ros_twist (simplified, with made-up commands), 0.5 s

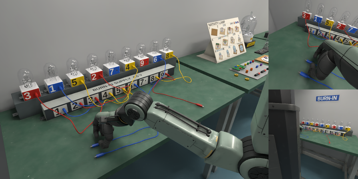R 543 0 18, 22 28 -93, 79 -62 0, 11, tips 22 35 129, 23 79 131, 8 52 90, -13 48 79. Base. Camera 218 427 554, 33 -79 -51, -92 -39 0

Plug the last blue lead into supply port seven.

twist: {linear: {x: 0.007, y: 0.013, z: -0.039}, angular: {x: 0.00, y: 0.00, z: -0.07}}
gripper: {position: 0.009}
thumb: {thumb_x: 0.000, thumb_y: 0.004, thumb_z: 0.000}
index: {index_x: 0.000, index_y: -0.006, index_z: 0.001}
middle: {middle_x: 0.000, middle_y: 0.000, middle_z: 0.000}
ring: {ring_x: 0.000, ring_y: 0.000, ring_z: 0.000}
cmd_vel: {linear: {x: 0.000, y: 0.000}, angular: {z: 0.000}}
